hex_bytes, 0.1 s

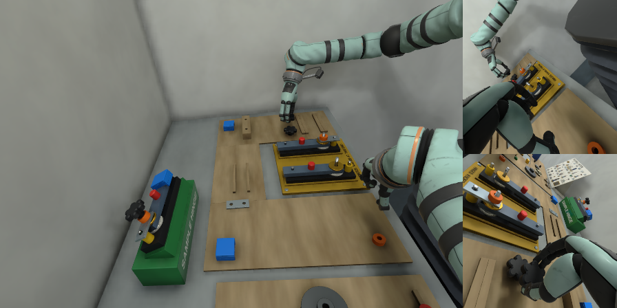R 150 438 762, -1 100 1, -55 0 -83, 32, tips 13 15 104, 19 61 105, 6 59 105. L 245 402 351, 1 100 0, -2 0 -100, 30, tips 13 -10 91, 13 -69 91, 5 -36 62. Base. Camera 501, -7 60 79, 99 11 0

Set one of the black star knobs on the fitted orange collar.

8B08807BB8098085CBC7A800800800800800800800800800800800800800800800A0D800800800800800800800800800800800800
